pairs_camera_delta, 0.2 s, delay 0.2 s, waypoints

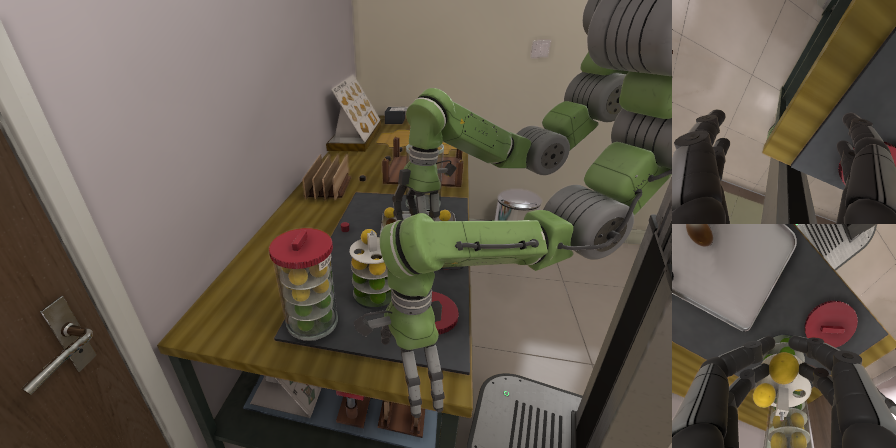R 181 -3 878, -4 88 47, 42 44 -79, 14, tips 18 -17 145, 18 13 144, -18 24 146, -18 -24 146. L 126 248 646, 8 86 50, -20 -48 86, 126, tips 18 74 147, 18 -74 147, -18 -74 147, -18 74 147. Base. Camera 632, -8 -86 -50

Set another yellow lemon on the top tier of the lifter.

R: position x=-38 y=-1 z=-33 rotation rx=-0.2 ry=+9.8 rz=+5.2 grip=+1 thumb thumb_x=+0 thumb_y=+0 thumb_z=+0 index index_x=+0 index_y=+0 index_z=-1 middle middle_x=+0 middle_y=-11 middle_z=-3 ring ring_x=+0 ring_y=+10 ring_z=-3 | L: position x=+0 y=+0 z=+0 | base forward=+0 left=+0 turn_left=+0.0
